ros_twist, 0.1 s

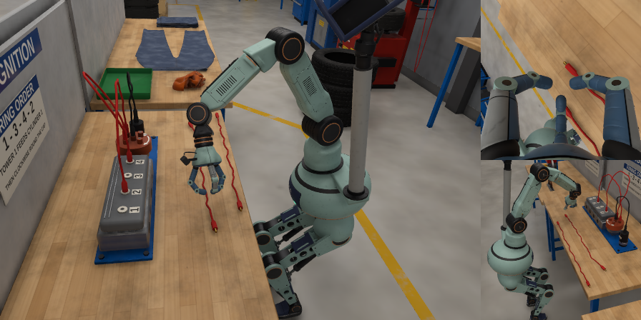R 410 265 116, -11 56 -82, 18 -80 -57, 30, tips 0 -23 133, 20 12 132, -20 12 133. Base. Camera 514 1176 834, -17 -82 -54, -98 16 6

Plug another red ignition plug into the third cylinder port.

twist: {linear: {x: -0.020, y: 0.035, z: -0.164}, angular: {x: 0.14, y: 0.08, z: -0.23}}
gripper: {position: 0.030}
thumb: {thumb_x: 0.000, thumb_y: 0.000, thumb_z: 0.000}
index: {index_x: 0.000, index_y: 0.000, index_z: 0.000}
middle: {middle_x: 0.000, middle_y: 0.000, middle_z: 0.000}
cmd_vel: {linear: {x: 0.000, y: 0.000}, angular: {z: 0.00}}
